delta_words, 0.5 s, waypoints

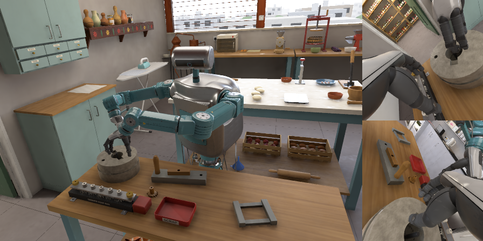R -329 580 1103, 5 100 -9, 48 -10 -87, 44, tips 15 17 124, 21 75 125, 4 76 125. L -322 558 956, -4 100 2, 94 4 -33, 83, tips 15 2 125, 21 -96 125, 4 -96 125. Base. Camera 756, -3 40 92, 100 7 0

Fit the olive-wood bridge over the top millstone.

R right 113 near 49 tipaway 2 cw 12 open 1t499500500i500502500m500501500 L right 10 up 28 near 58 tipnear 1 ccw 13 tipright 2 open 1t500500500i500499500 B500500500
